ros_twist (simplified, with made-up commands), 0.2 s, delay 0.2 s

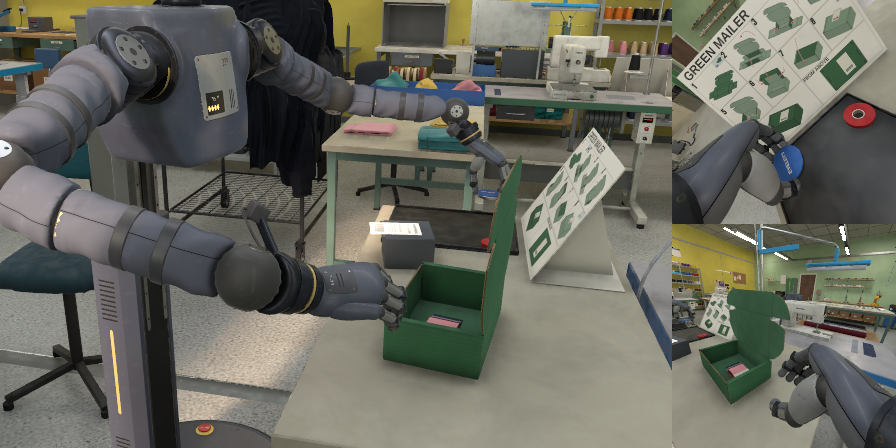R 519 -300 183, -2 66 -75, 86 40 32, 34, tips 15 22 124, 21 71 125, 4 72 125, -12 72 122, -27 74 109. L 542 617 98, 1 0 -100, -100 -1 -1, 48, tips 15 -17 124, 21 -80 126, 3 -79 125, -13 -73 122, -27 -76 109. Base. Camera 769 -1064 591, -34 88 -34, 93 37 2

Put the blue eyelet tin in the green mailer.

right_twist: {linear: {x: 0.000, y: 0.000, z: 0.000}, angular: {x: 0.00, y: 0.00, z: 0.00}}
right_gripper: {position: 0.034}
right_thumb: {thumb_x: 0.000, thumb_y: 0.000, thumb_z: 0.000}
right_index: {index_x: 0.000, index_y: 0.000, index_z: 0.000}
right_middle: {middle_x: 0.000, middle_y: 0.000, middle_z: 0.000}
right_ring: {ring_x: 0.000, ring_y: 0.000, ring_z: 0.000}
right_little: {little_x: 0.000, little_y: 0.000, little_z: 0.000}
left_twist: {linear: {x: 0.013, y: -0.219, z: 0.047}, angular: {x: 0.00, y: 0.00, z: 0.00}}
left_gripper: {position: 0.033}
left_thumb: {thumb_x: 0.000, thumb_y: 0.000, thumb_z: 0.000}
left_index: {index_x: 0.000, index_y: 0.000, index_z: 0.000}
left_middle: {middle_x: 0.000, middle_y: 0.000, middle_z: 0.000}
left_ring: {ring_x: 0.000, ring_y: 0.000, ring_z: 0.000}
left_little: {little_x: 0.000, little_y: 0.000, little_z: 0.000}
cmd_vel: {linear: {x: 0.000, y: 0.000}, angular: {z: 0.00}}
